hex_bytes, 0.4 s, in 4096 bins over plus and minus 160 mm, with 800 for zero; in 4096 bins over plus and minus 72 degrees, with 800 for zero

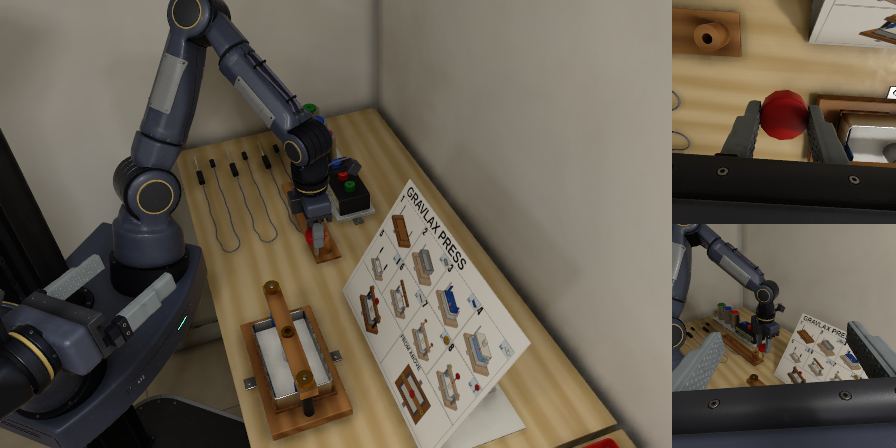R -263 496 477, 49 7 87, 86 -19 -47, 110. L -82 836 904, -1 100 0, 30 0 -95, 40. Base. Camera 993, -3 67 74, 100 5 0

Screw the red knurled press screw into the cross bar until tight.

8008008008008008000005F6BCE6E07F58225D8FD1800800800
